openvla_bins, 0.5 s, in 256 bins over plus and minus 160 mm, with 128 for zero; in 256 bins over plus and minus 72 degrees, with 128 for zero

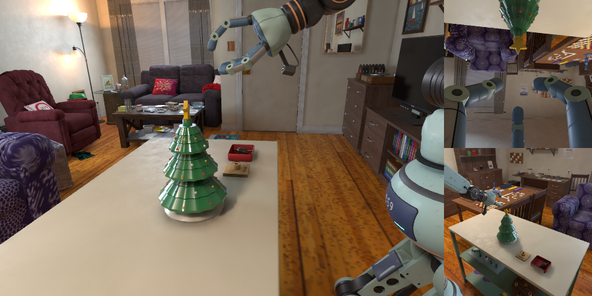R 0 -187 570, -87 45 21, -28 -9 -95, 48, tips 0 -32 146, 28 16 147, -28 16 146. Base. Camera 1176, -3 -94 -34

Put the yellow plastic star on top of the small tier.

done
